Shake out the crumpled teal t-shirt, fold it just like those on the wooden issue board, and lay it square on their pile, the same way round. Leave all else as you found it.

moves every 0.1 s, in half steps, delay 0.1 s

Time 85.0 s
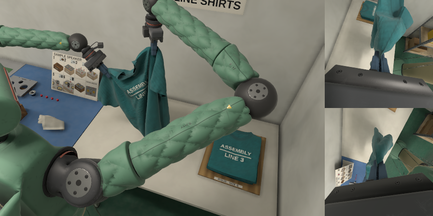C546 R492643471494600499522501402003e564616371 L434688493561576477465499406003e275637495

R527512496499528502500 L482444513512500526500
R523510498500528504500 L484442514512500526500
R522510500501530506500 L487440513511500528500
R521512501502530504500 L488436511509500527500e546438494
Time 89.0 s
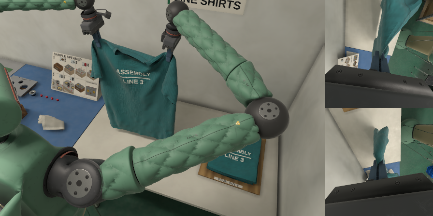C546 R507652472487599505465500406003e570623359 L426652502513599495465500406003e293599487

hold
hold
hold
hold
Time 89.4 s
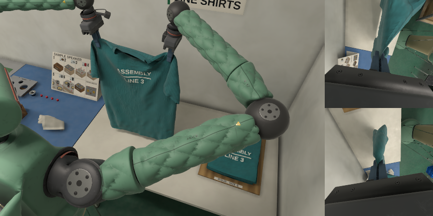C546 R508652472487599505465500406003e570624358 L426652503513599495465500406003e293599487

L494496498
hold
L494496498
hold
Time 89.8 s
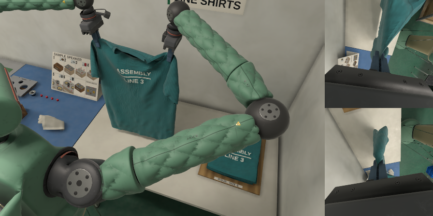C546 R508652472487599505465500406003e570624358 L426652503513599495465500406003e292599487

hold
hold
hold
hold
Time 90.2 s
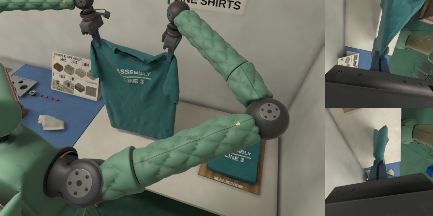C546 R508652472487599505465500406003e570624358 L426652503513599495465500406003e292599487

hold
hold
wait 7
R497478498 L495478497e513494501
R498448503 L496448502e518484497
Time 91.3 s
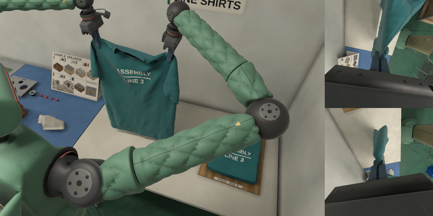C546 R508652472487599505465500406003e570624358 L425652503513599495465500406003e292599487

R505388525e474452545 L505388525e535470494
R511350545e459434564 L514350545e555462492
R509384539 L510384537e548470495
R499468509 L499468509
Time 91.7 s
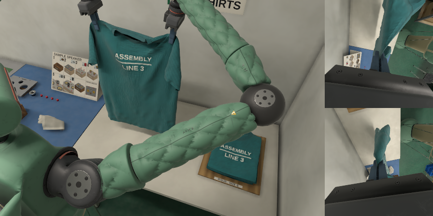C546 R510628479486599505465500406003e566615363 L428628509513599495465500406003e296592484

R481592455 L480594457
R468666416e544580443 L469670419e459558524
R475634427e531562456 L473636431e471546519
R489534472e506516499 L488532474e501516510
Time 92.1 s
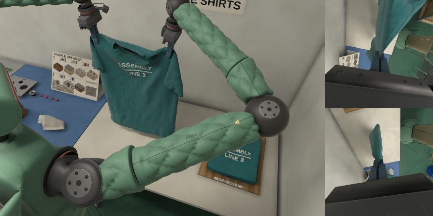C546 R507649469487599505465501406003e569621358 L424650500513599495465500406003e292596485

R510408540498500499500e473458557 L510406540e538480500
R523330583e451422592 L523330583e568458494
R517358570e457436575 L516360567
R502460523e485484531 L503460521
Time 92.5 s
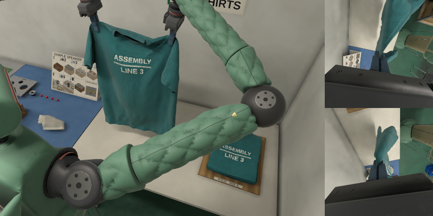C546 R510629478487599505465500406003e566615363 L428629509513599495465499406003e295592484

R489586472e522544483 L489588472
R483664442e539576461 L482664443
R486634451e529562473 L484634452
R491556477 L491554477
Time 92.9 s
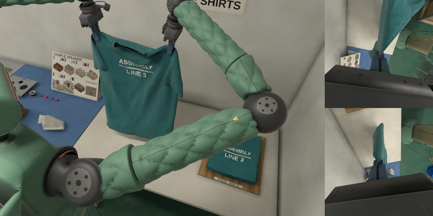C546 R508649473488599505465500406003e569620360 L426649503513599495465500406003e294595485

R494504498
hold
hold
L496496500
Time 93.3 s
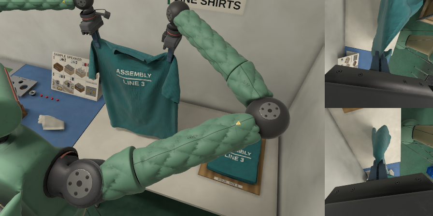C546 R508652472487599505465500406003e570623359 L425652503513599495465500406003e292598486

hold
hold
hold
hold
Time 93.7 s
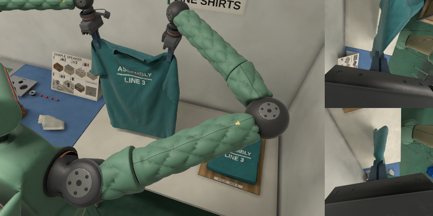C546 R508652472487599505465500406003e570623358 L426652503513599495465500406003e292598486

hold
hold
hold
hold
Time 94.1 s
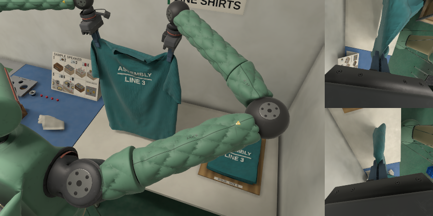C546 R508652472487599505465500406003e570623358 L425652503513599495465500406003e292598486

hold
hold
hold
hold
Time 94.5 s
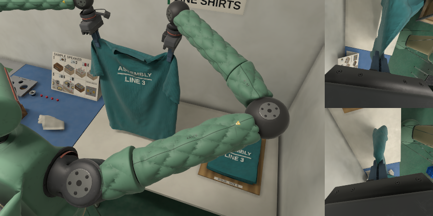C546 R508652472487599505465500406003e570623358 L426652503513599495465500406003e292598486

hold
hold
hold
hold
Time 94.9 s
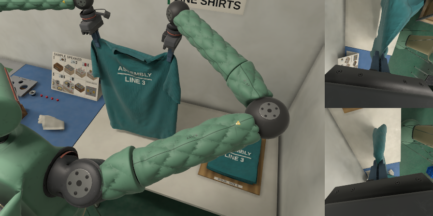C546 R508652472487599505465500406003e570623358 L425652503513599495465500406003e292598486

hold
hold
hold
hold
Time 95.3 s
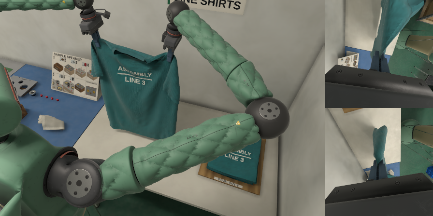C546 R508652472487599505465500406003e570623358 L425652503513599495465500406003e292598486

hold
hold
hold
hold
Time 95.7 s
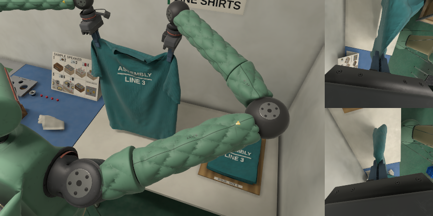C546 R508652472487599505465500406003e570623358 L425652503513599495465500406003e292598486

hold
hold
hold
hold
hold
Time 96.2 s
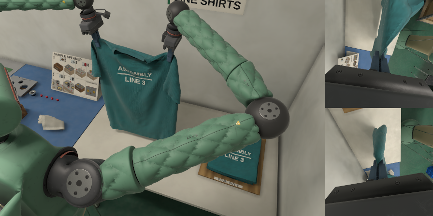C546 R508652472487599505465500406003e570623358 L425652503513599495465500406003e292598486

hold
hold
hold
hold
hold
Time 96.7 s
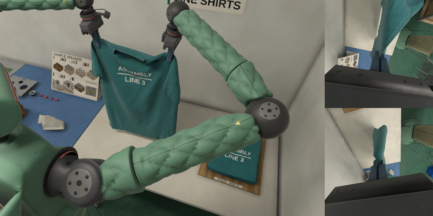C546 R508652472487599505465500406003e570623358 L425652503513599495465500406003e292598486

hold
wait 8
R502496508503500499500 L501496510503500499500
R506496520506500499500 L506496520506500499500
R509496530506500499500 L509498530507500497500
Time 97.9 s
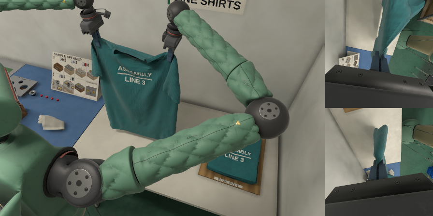C546 R509652473487599506465501406003e570623359 L426652504513599496465501406003e292598486

R511498535507502497500 L511498535507500497500
R511498538507502497500 L512498541507500497500
R513496544507500497500e489494536 L513498544507500497500
R515496550508500495500e487494539 L515496550509500496500e534506514
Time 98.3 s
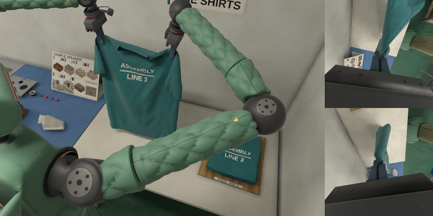C546 R512652482489599510465506407003e569624362 L429652512515599500465506406003e295599488

R518496557510500495500e486496544 L517496558512500496500e536506514
R520498565512500496500e486500548 L522496566512500496500e541510517
R525496573512500496500e484500554 L525498573512500496500e546516520
R528498579513500494500e481500559 L527498581512500496500e548516521
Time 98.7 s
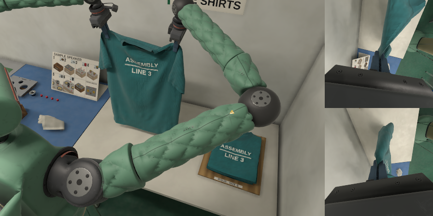C546 R517652495491598517465513407003e567622368 L434652525517598507465513407003e300599489

R529498585513500494500e478502564 L529500585513500494500e553518522
R529498585513502494500e478504564 L527500584513500494500e554520520
R527498581513502494500e478504564 L527496581513500494500e554520520
R527498581513500494500e475506565 L527496581513500494500e557522522
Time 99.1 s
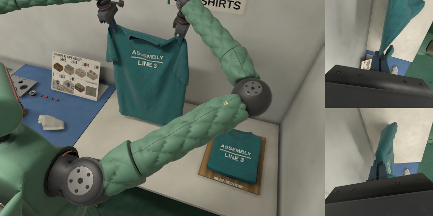C546 R523653513494597525466521409003e564622378 L441652543521597515466522408003e307601492

R528496582515500495500e475508565 L527498581515500495500e560526522
R527500584515500495500e473510568 L528500582515500495500e563528521
R530502583516500494500e470512569 L529502585516500494500e564530522
R528502582514500493500e470514569 L528504582516500494500e564532519
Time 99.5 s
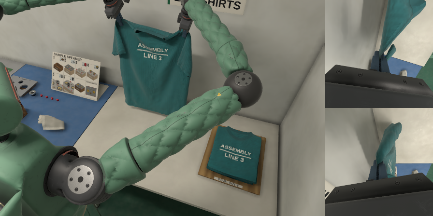C546 R530653530497594534467531411003e560622387 L447653561524594524467531411003e316604495

R528502579516502494500e469518568 L525504580516500494500e563534521
R521502571516502494500e473518561 L522502569515500495500e562532518
R517502558516500494500e474518555 L517504558515500495500e553532517
R515504550512500496500e476518553 L515502550513500494500e552532514
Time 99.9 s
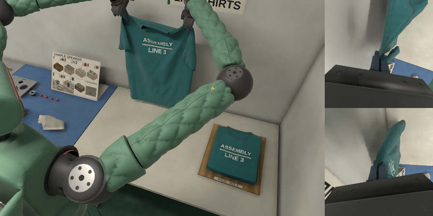C546 R536655547501590543468541415003e556624397 L454655577527591533468541415003e324608497

R514504542509500496500 L514504542509500496500e551532513
R510506537508500495500 L510508537507500497500
R510508533507500497500 L509510534507500497500
R507514526507500497500 L507514526507500497500
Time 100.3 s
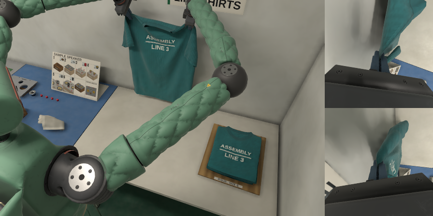C546 R540657556503587548469547417003e553625402 L457657586529588538469546417003e330610499

R503514518507500497500 L504512517507500497500
L498506506
R497496498 L496498500
hold
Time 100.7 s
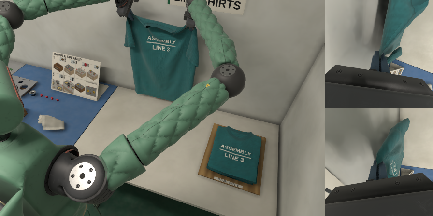C546 R541660559504586551470550419003e553627404 L458660590530586541469549419003e331613500

hold
hold
hold
R497498501
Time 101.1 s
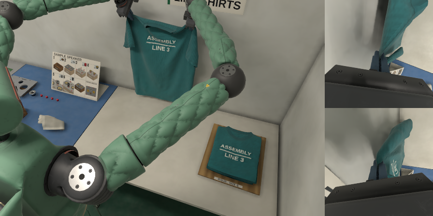C546 R541659559504586551470550419003e553627404 L458659590530586541469550419003e331613500

R496498500
R496496500
L495496497
hold
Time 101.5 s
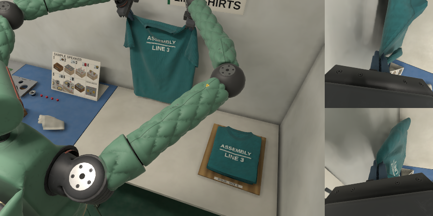C546 R541660560504586551470550419003e553628404 L458659590530586541469549419003e332613500

hold
R493506488 L492508490
R490520479 L490520482
R485530467 L486530470
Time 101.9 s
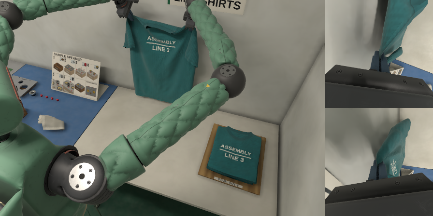C546 R540661558504586551470550419003e553628404 L458661589530586541469550419003e331613500

R483532460 L483532460
R481536455e512518489 L479536455
R480542454 L480540454
R479546451 L479546451e490516505
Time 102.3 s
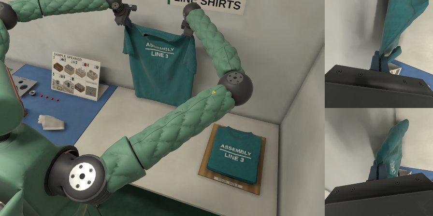C546 R537669551504586551469550419003e558630397 L455669581530586541469550419003e324613500

R477552447 L477552447
R477556443 L476558442
R475558439e519528474 L475560439
R473560435e517526477 L473562435
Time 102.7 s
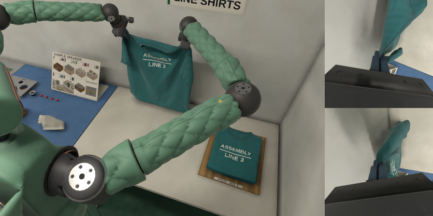C546 R533681540504586551470550419003e563634389 L451681570530586541469550419003e317614499

R470562431e518528471 L470564431
R471566430e518532471 L470566431
R470568428e516532475 L472568428
R471568430e516530472 L471568430
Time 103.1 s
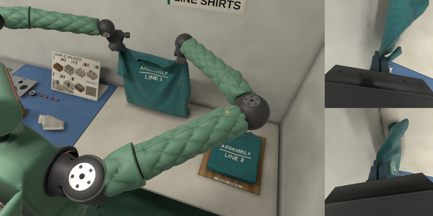C546 R528695526504586551470550419003e569639379 L446695556531586541469550419003e310616499

R471570427 L471572427
R471570427 L471572427
R470568428 L470568428e496526510
R471568430 L469568430e499526509
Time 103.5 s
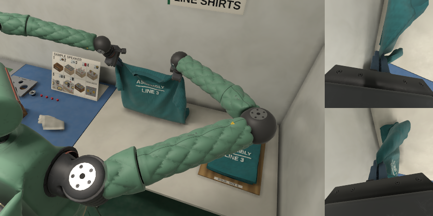C546 R523710511504586551470550419003e573645369 L440710542531586541469550419003e305619500

R473564431 L471564430e498530511
R473566431 L471568430e501538513
R472564432501500498500 L474566433501500498500e503540514
R471564434 L473566435e503542514
